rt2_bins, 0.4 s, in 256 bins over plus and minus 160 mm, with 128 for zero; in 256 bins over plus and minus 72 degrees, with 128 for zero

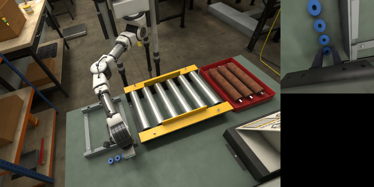R 843 -242 16, 0 0 -100, -100 -1 0, 27. Base. Camera 1137 -170 768, -65 8 -76, 28 95 -15

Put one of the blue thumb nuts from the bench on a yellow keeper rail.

0 128 128 147 128 128 128 205 128 128 128
